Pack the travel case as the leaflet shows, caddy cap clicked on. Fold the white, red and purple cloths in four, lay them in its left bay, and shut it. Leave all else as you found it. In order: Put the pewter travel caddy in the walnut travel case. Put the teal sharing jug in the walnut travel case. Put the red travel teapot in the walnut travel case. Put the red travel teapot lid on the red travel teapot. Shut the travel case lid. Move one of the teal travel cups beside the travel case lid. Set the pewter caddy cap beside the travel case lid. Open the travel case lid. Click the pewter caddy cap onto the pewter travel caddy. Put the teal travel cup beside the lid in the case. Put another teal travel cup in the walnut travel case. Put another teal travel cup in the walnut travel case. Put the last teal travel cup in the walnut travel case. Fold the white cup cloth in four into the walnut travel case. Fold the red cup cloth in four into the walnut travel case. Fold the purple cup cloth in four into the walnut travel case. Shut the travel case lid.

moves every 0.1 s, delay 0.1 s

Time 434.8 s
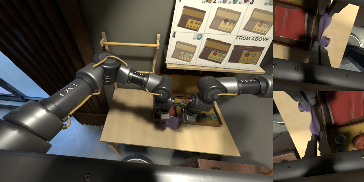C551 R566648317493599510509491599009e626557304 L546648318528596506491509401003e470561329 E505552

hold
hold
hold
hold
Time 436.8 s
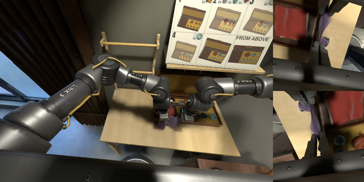C551 R565651319495599511509490599009e625559305 L545651320530595506491509401003e468564330 E505552

R500504513503500499500 L500504513503500498500
R501502515503500499500 L500502514503500498500
R501502515503500499500 L501502515503500498500
R500502515503500499500e497499503 L500502516503500498500
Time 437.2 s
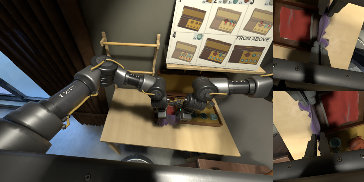C551 R565653324496599514509487599009e623561306 L545653325533594509491513401003e466566330 E505552

R500502515503500499500e495497504 L500502516503501498500
R500502515503500499500e496499503 L500502515503501498500
R501502515503500499500 L500502514503500498500
R501503514503500499500 L501503514503500498500
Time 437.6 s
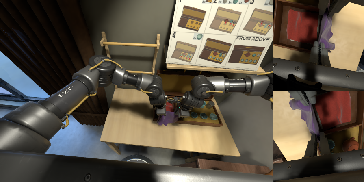C551 R565654330497598517509483598009e622561307 L545654331536592513490517402003e464566331 E505552

R501505514503501499500 L501504514502500498500
R501506513 L501505514502500498500
R501505514502500499500 L500505514e500502500
R501505514502500499500 L500505514502500499500
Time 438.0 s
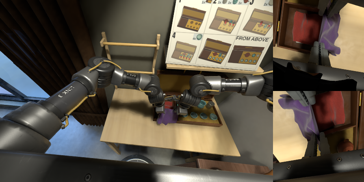C551 R566656336499598521510479597009e620562308 L546656337538591516491521403003e462568331 E505552

R501505513502500499500 L500505513502501499500
R501505513502500500500 L500505513502500499500
R501505514503500500500 L500505514502500499500
R501505514 L501505514502500498500
